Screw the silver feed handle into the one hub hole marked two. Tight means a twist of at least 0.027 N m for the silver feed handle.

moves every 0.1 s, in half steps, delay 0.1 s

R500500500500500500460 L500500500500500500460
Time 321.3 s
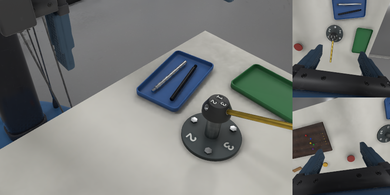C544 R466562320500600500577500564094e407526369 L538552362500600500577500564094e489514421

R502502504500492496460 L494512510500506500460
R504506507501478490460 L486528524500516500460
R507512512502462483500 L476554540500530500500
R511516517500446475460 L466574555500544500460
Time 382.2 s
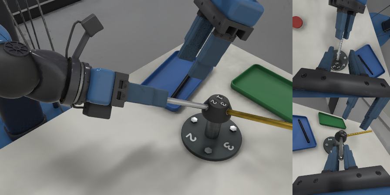C544 R507593345588542520545435439017e397537379 L518579348460591486476505597040e493503416

R498498501404454479500
R500498500404454479500
R501500502403454480500
R500498500402454478500
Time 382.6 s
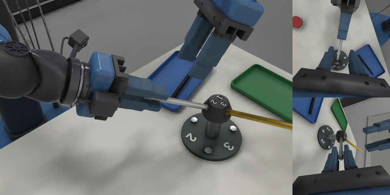C544 R507593345588542520540410515017e397537379 L518579348460590486476505597040e493503416

R498500501404454477500
R498500501404454479500
R500500500403454480500
R500498500403454480500
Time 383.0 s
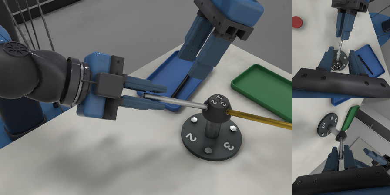C544 R507593345589542520509443582017e397537379 L518579348460590486476505597040e493503416

R500498500404454479500
R500500500404454479500
R500500500404454479500
R500500500403454480500
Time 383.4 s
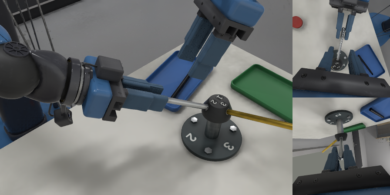C544 R507593345588542520472514595017e398537379 L518579348460590486476505597040e493503416

R498500501402454478500
R499498503404454477500
R500498500404454479500
R500500500410458481489
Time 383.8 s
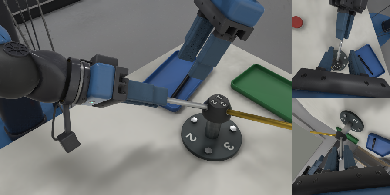C544 R507593345588542520454576546017e397537379 L518579348460590486476505597040e493503416

R500500500443474487500
R500500500478490496500
R500498500
R498498501499500498500
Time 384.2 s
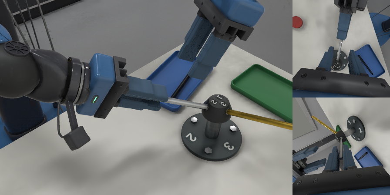C544 R507593345588543520455589508010e398537379 L518579348460590486476505597040e493503416

hold
hold
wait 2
R501498502541518509500
R501498502582538517500
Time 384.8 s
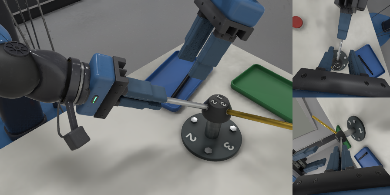C544 R507593345588542520456589508009e397537379 L519579348460590486476505597040e493503416

R499498503596546521500
R500498500596546521500
R498498501596546521500
R498498501597546520500
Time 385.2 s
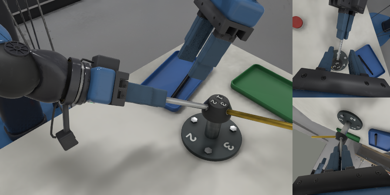C544 R507593345588542520458554573009e397537379 L518579348460591486476505597040e493503416

R501498502597546520500
R501498502596546521500
R500498500596546521500
R500498500597546520500
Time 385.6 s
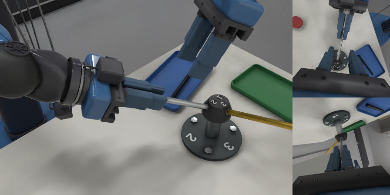C544 R507593345588543520487482597009e398537379 L518579348460591486476505597040e493503416

R500498500597546520500
R501498502596546521500
R501498502596546521500
R500498500596546521500
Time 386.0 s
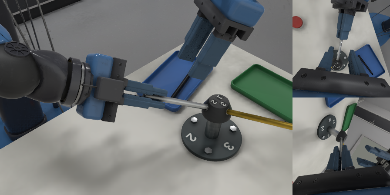C544 R508593345588543520524422558009e398537379 L518579348460590486476505597040e493503416

R500498500597546520500
R500498500597546520500
R501498502596546521500
R500498500596546521500
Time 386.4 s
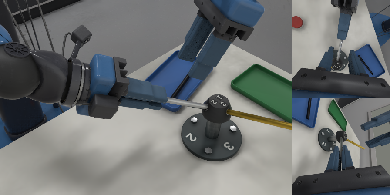C544 R508593345588542520546413480009e398537379 L518579348460590486476505597040e493503416

R500498500596546521500
R498498501596546521500
R498498501596546521500
R501498502596546521500
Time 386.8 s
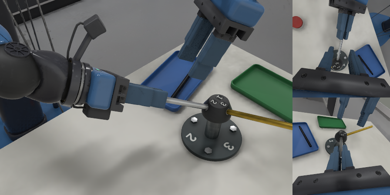C544 R508593345588542520538461416009e398537379 L519579348460590486476505597040e493503416

R501498502597546520500
R500498500597546520500
R500498500596546523500
R498498501596546521500
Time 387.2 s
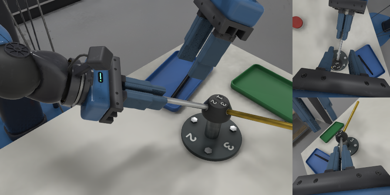C544 R508593345589542520505535406009e398537379 L518579348460591486476505597040e493503416

R499498503596546521500
R501498502590542519510
R501498502559528512508
R498498501523512506500
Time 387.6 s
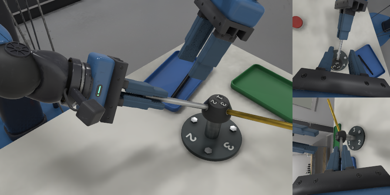C544 R508593345588542520470584456009e398537379 L518579348460590486476505597040e493503416

hold
hold
hold
R500500500
